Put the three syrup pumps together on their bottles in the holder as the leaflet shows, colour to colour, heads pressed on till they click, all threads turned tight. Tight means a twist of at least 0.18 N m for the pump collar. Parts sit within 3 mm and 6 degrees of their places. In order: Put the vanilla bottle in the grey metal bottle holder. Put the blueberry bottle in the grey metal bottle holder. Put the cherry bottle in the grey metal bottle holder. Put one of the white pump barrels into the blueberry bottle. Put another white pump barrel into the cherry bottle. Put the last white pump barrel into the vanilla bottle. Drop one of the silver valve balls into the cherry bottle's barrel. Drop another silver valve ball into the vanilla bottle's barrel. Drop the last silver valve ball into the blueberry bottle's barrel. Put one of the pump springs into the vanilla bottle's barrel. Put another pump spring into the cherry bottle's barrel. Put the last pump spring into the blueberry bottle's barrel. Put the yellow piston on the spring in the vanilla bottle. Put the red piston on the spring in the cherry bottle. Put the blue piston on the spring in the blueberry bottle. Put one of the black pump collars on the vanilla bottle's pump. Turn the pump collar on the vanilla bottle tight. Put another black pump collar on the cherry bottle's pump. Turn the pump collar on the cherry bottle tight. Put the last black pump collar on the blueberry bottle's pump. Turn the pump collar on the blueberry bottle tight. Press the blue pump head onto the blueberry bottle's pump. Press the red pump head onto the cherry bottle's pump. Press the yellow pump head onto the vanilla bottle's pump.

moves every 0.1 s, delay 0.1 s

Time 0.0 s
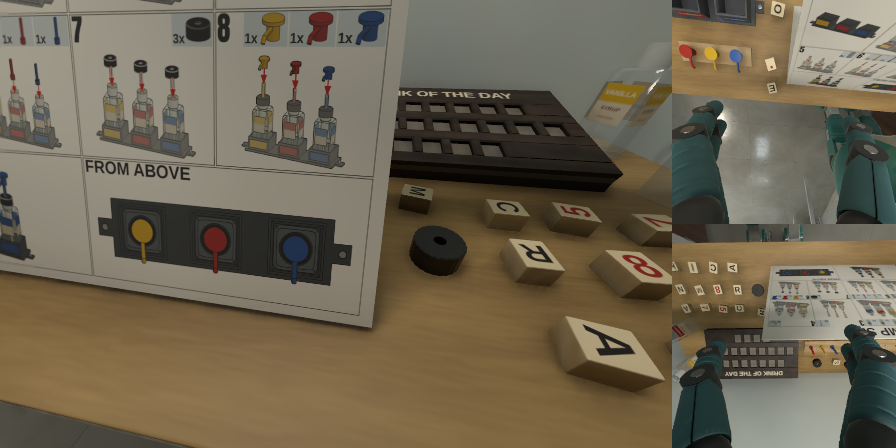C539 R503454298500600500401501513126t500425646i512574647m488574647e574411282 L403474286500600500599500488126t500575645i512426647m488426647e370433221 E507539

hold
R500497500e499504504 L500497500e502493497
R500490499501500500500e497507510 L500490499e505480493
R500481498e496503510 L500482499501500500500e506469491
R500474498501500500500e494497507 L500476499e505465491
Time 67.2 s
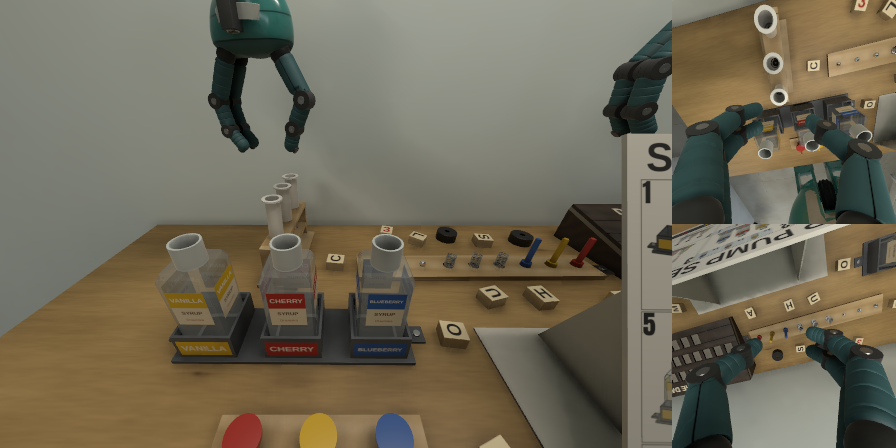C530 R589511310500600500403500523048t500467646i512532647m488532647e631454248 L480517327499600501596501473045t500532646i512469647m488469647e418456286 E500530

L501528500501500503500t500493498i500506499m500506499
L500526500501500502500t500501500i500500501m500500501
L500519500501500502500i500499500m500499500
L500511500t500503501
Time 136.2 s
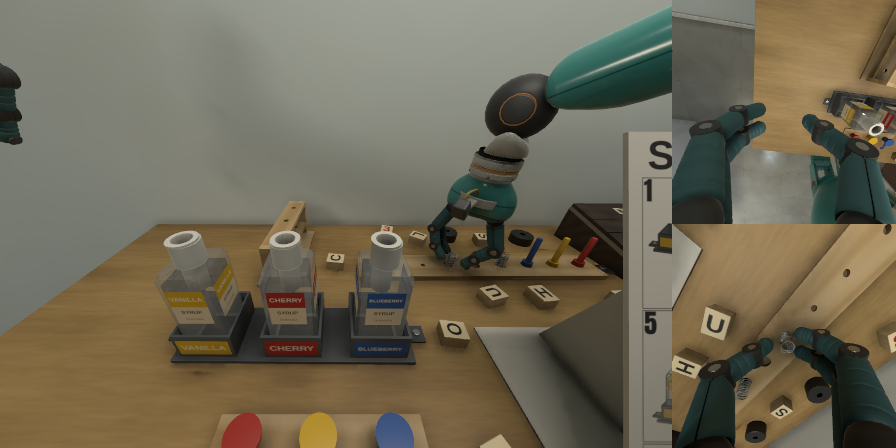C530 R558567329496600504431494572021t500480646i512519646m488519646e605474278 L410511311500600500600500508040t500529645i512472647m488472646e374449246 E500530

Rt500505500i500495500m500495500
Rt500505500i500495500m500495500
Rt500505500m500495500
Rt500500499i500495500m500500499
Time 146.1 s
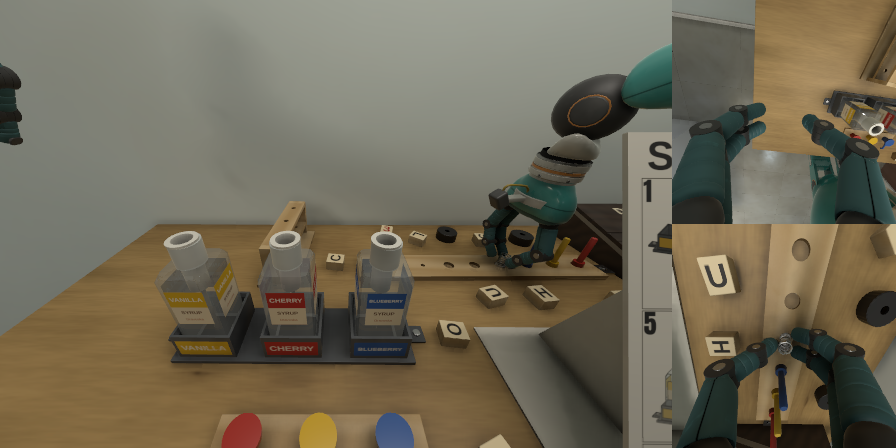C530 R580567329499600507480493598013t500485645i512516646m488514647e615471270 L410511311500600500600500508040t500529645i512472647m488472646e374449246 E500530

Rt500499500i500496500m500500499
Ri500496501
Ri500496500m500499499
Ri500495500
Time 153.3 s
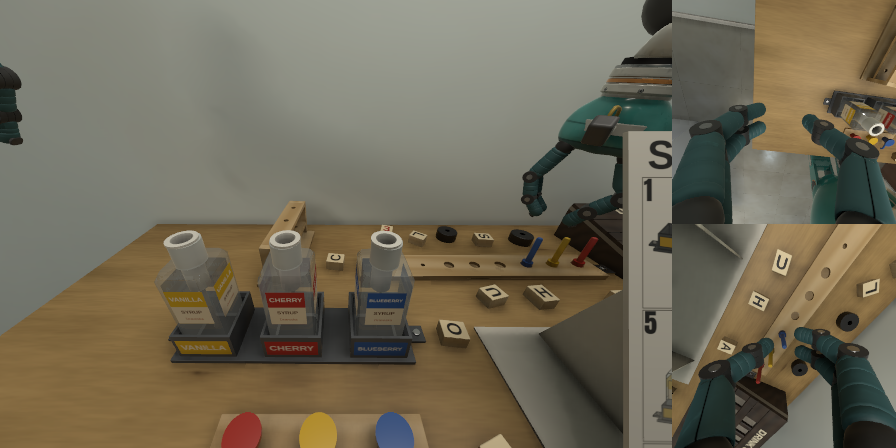C530 R589543324496600505439493579022t500480645i512519646m488519647e624458260 L410511311500600500600500508040t500529645i512472647m488472646e374449246 E500530

R538517515501492500500
R522520509501495500500
R510517504501497499500
R503508502
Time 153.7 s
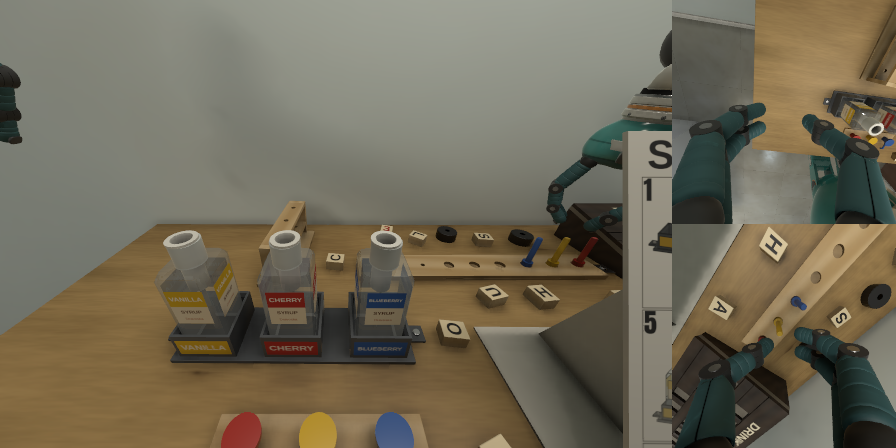C530 R605550330494600505431493572022t500480645i512519646m488519647e625464260 L410511311500600500600500508040t500529645i512472647m488472646e374449246 E500530

R500502500
hold
hold
hold
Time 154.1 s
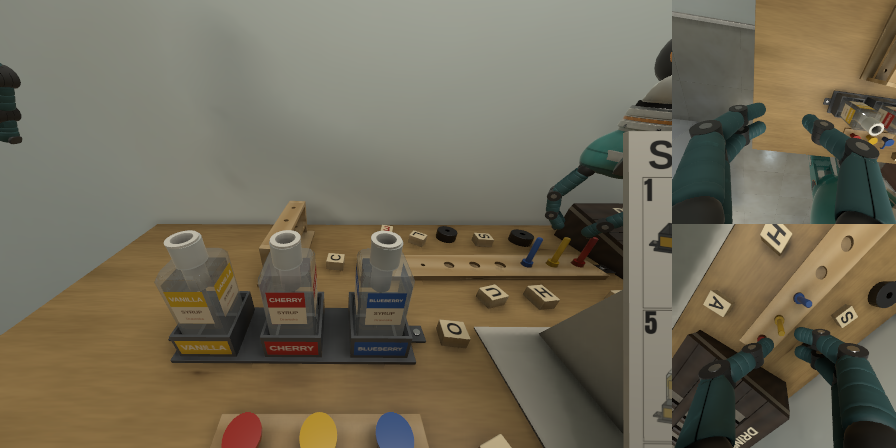C530 R606552331495600506430493571022t500480645i512519646m488519647e624465261 L410511311500600500600500508040t500529645i512472647m488472646e374449246 E500530

R501507499499500500500t500502499i500499499m500498499
R502514498t500506498i500496499m500495499
R502518499t500502500i500498500m500498500e497506503
R501515500t500506498i500496499m500495499
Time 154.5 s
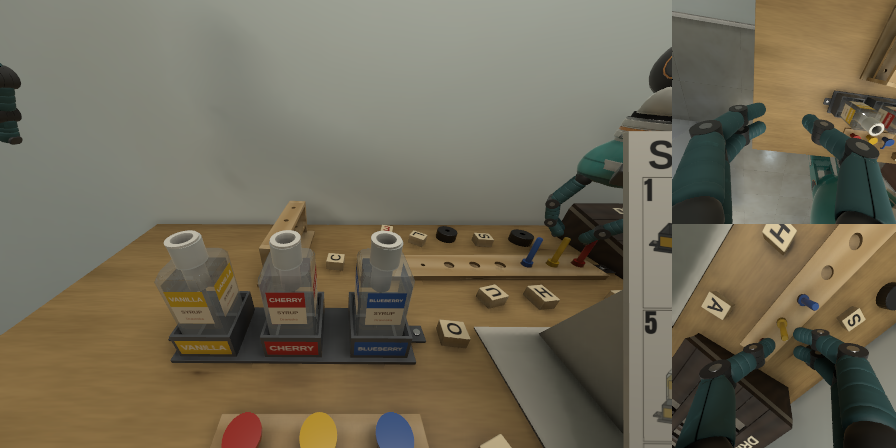C530 R607557330495600504430494571017t500483644i512517646m488517646e624467261 L410511311500600500600500508040t500529645i512472647m488472646e374449246 E500530

R500510500t500497501i500501501m500502501
hold
R500500500
Rm500501500
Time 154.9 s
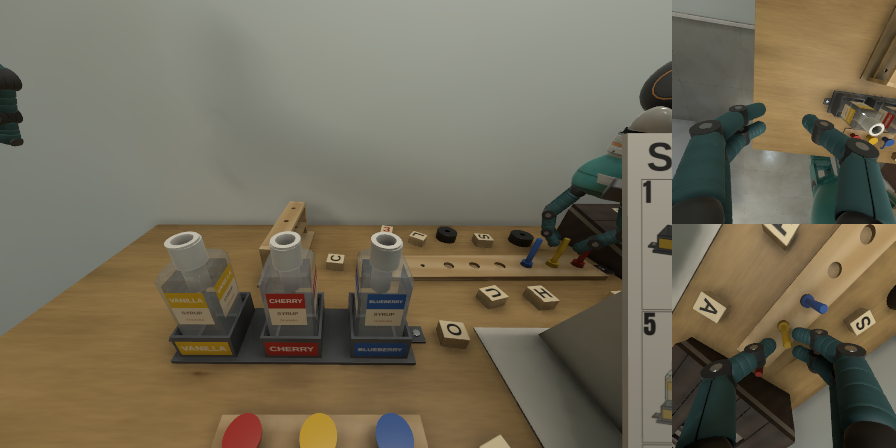C530 R607561330495600505429494571018t500482645i512517646m488517647e623469262 L410511311500600500600500508040t500529645i512472647m488472646e374449246 E500530

R500500500
hold
Rt500503500i500496500m500496500
Rt500504500i500495500m500495500
Rt500504500i500495500m500495500
Rt500504500i500495500m500495500
Rt500504500i500495500m500495500
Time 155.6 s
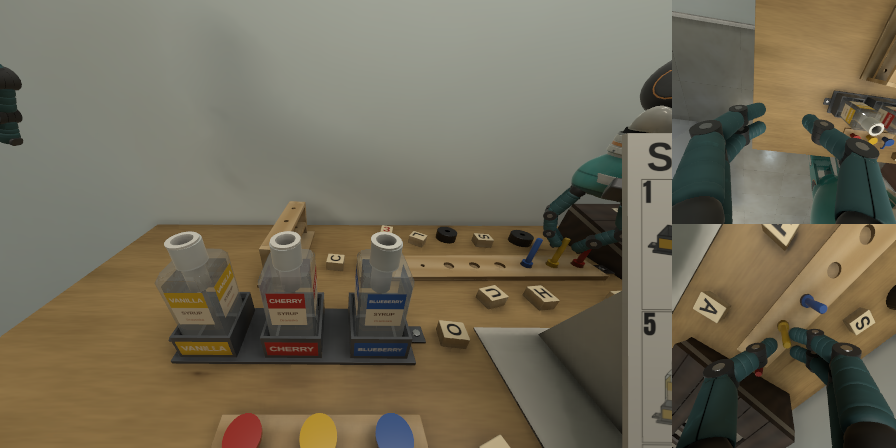C530 R607560330495600505430493571012t500485645i512513647m488513647e623469262 L410511311500600500600500508040t500529645i512472647m488472646e374449246 E500530

Rt500504500i500495500m500495500
Rt500504500i500495500m500495500
Rt500504501i500494500m500495500
Rt500501500i500498499m500499500
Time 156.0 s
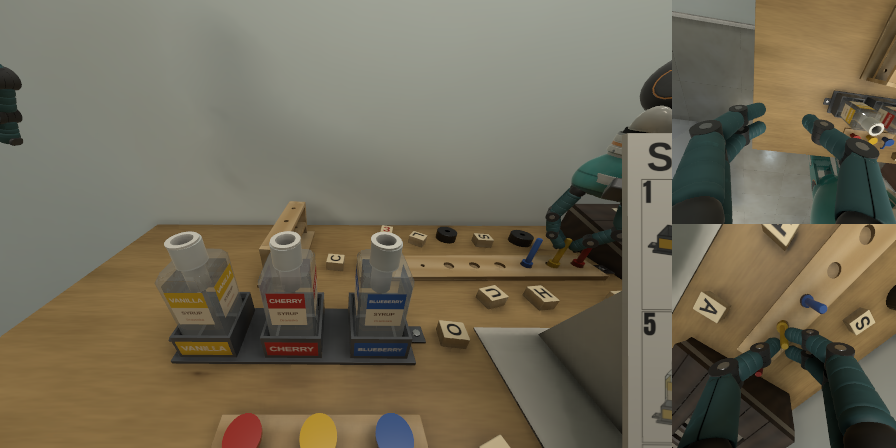C530 R607560330495600505429493571003t500489645i512509647m488508647e623469262 L410511311500600500600500508040t500529645i512472647m488472646e374449246 E500530

Rt500502499i500497498m500499499
R500499500t500502498
R500494500t500505498i500495498m500497499
R499486500
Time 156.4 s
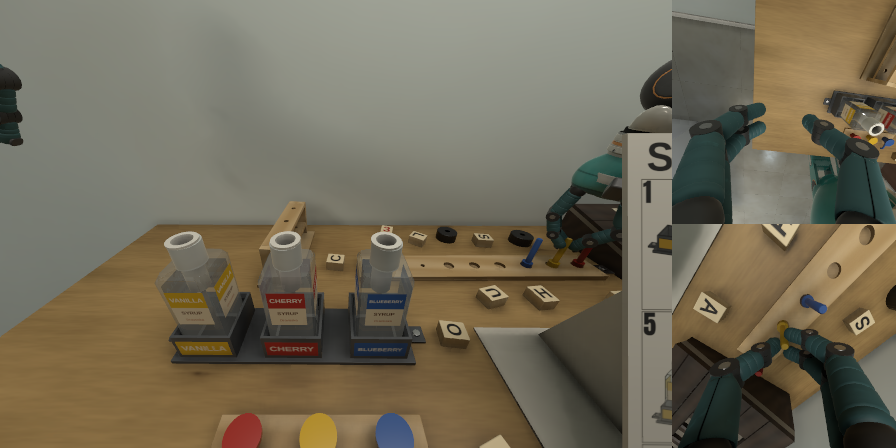C530 R607560330495600505429494571001t500489645i512508647m488506646e623469262 L410511311500600500600500508040t500529645i512472647m488472646e374449246 E500530

R495475499
R488466497
R477462494500499501500
R467463492i500493498m500499500e499479497
